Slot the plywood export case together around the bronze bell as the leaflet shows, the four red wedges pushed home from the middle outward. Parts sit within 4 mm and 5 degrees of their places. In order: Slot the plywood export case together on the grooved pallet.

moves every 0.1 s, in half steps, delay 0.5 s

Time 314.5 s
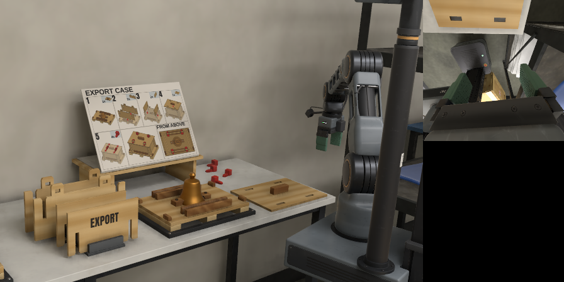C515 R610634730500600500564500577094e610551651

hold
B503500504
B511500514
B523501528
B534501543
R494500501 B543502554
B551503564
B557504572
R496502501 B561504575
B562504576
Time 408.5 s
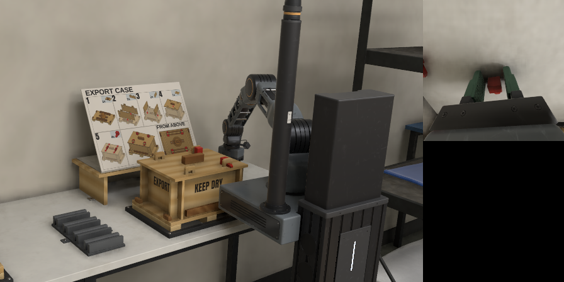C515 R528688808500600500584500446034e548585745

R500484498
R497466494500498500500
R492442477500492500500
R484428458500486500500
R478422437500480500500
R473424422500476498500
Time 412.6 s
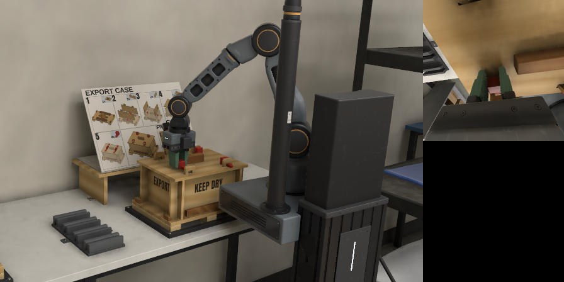C515 R479642682500600499578500563023e543537676

R512500486
R512500486
R510500488
hold
R502500498
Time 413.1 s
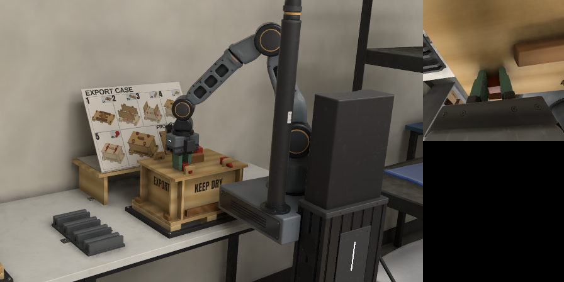C515 R482643679500600500578500563023e545536675

hold
hold
R502500500500502500515
hold
hold
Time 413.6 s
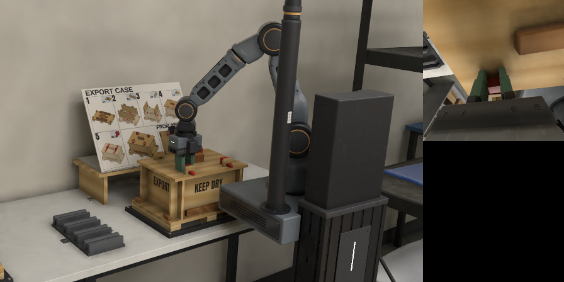C515 R484643676500600499578500563023e547535674

hold
hold
hold
hold
hold
R500484500
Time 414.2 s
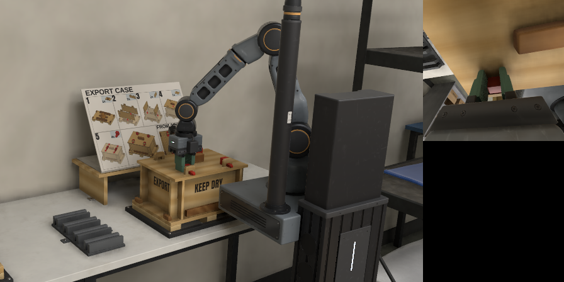C515 R484643676500600499578500562029e547535674

R501468504
R506448519502500502500
R514440542
R523456571505500503500
R532480594507500505500
R536496605507500505500
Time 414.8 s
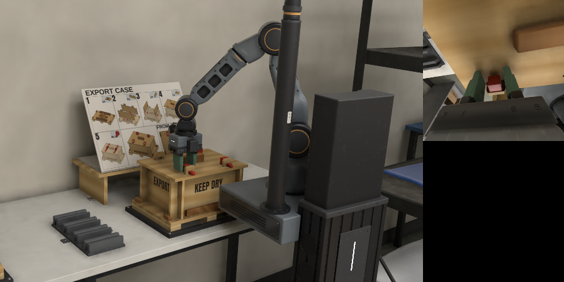C515 R484641676500600499578500562038e548535674

R536500607507500505500
R536502607507500505500
R534502608509500504500
R535504609509500504500
R533508610509500504500
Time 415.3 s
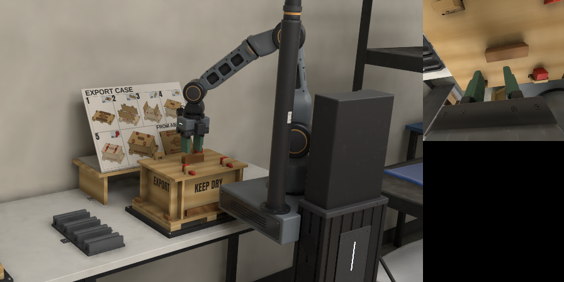C515 R490631692497600503578500562038e559533676

R531510610507500505500
R528514609507500505500
R526518609507502505500
R523522610509502502500
R521528610509500502500
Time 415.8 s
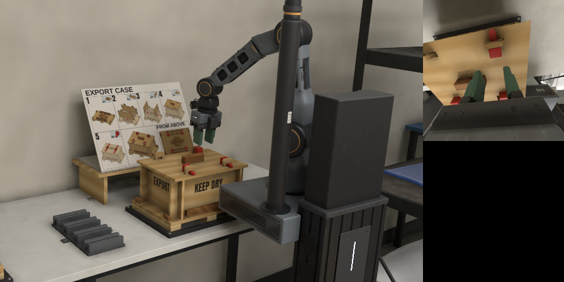C515 R499631720492599508578501562038e562532678

R518532608507500505500
R516536609507500505500
R512540608507500505500
R508544606507500505500
R507548604507500505500
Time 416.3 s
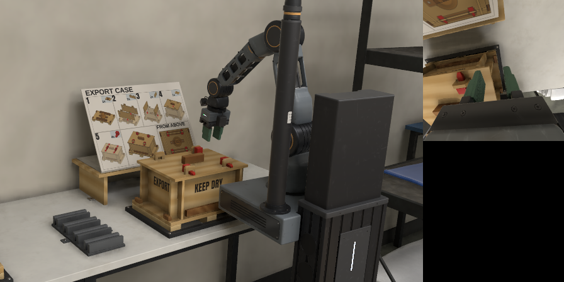C515 R506635748489598514579500561038e557534688

R505550603507502503500
R505552603507502503500
R503552601507500505500
R503554601507500505500
R503554601507500505500
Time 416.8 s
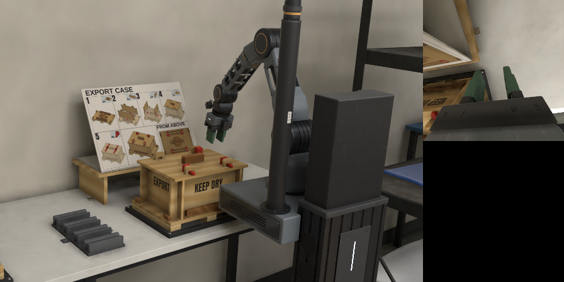C515 R510645776484597519579501561038e551542707

R503554603507500505500
R503554601507500505500
R505554601507502505500
R503550595
R502546585505500503500
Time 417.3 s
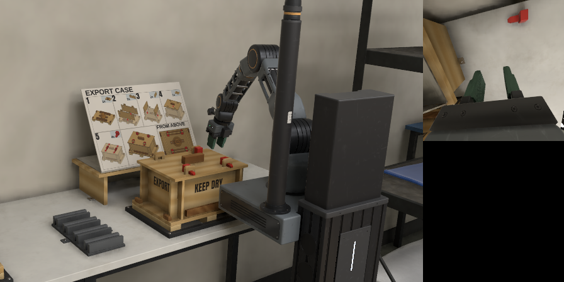C515 R511658802481595524579500561038e547557727

R500536563505500503500
R502524542505500503500
R500512520
hold
hold
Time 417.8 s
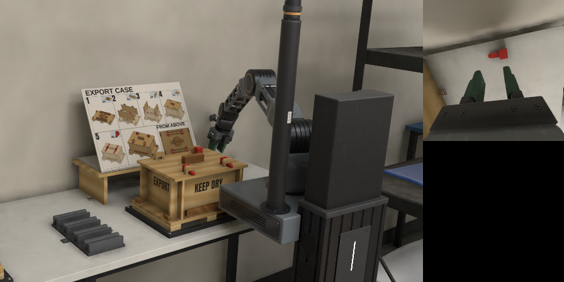C515 R513671828478594528580501561038e547580742

R500500500
R500502500
R502512502
R502526502500498498500
R502536502
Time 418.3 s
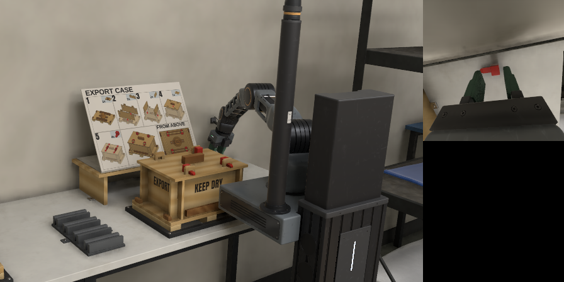C515 R513676835477593530579501561038e547593747

R500538500500498500496
R500534500
R502528502
R502516500
hold
hold
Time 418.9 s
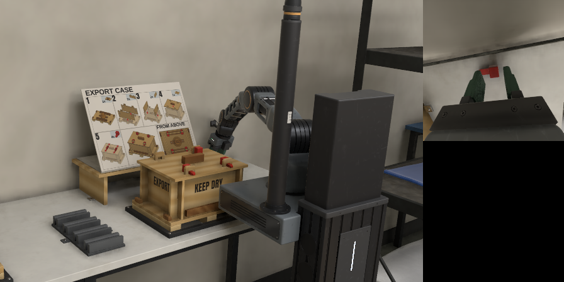C515 R513680835477593529579500562038e547597748

R500500500500500500466
hold
hold
hold
hold
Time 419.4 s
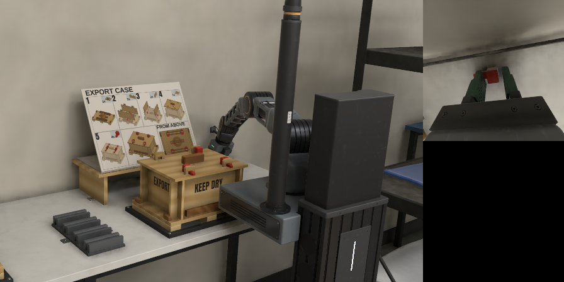C515 R513686835477593529579500562034e547601748

hold
R500486500
R499470494
R498448478498506498500
R496436456496514499500
R491432432496520499500
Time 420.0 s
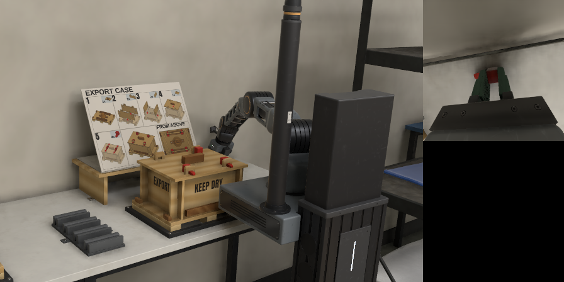C515 R513686835477593529579500562019e547601748

R492436414493526497500
R491438406491528498500
R491440406491528498500
R491440406494528499500
R491440408494530499500
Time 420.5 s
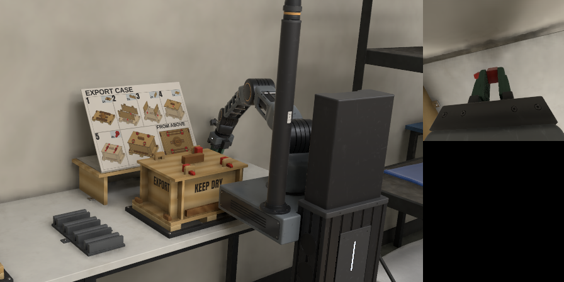C515 R513675829479593529582501557019e547589746

R491440408493530497500
R491440406493530497500
R490442404495530497500
R488444405498530498500
R484448405498530498500
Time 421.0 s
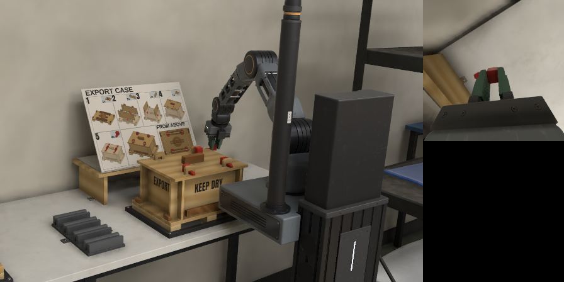C515 R510659805487595529594502535019e545563731

R480452402495532497500
R475456401497532496500
R471460400498534498500
R469466400500534498500
R465472399499534496500
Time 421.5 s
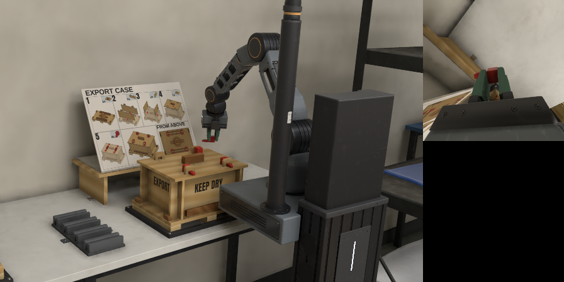C515 R507644781496596528600501508019e546546712

R461478399499534496500
R459482400502534498500
R455486401502534498500
R453490399502534498500
R449496402502534498500
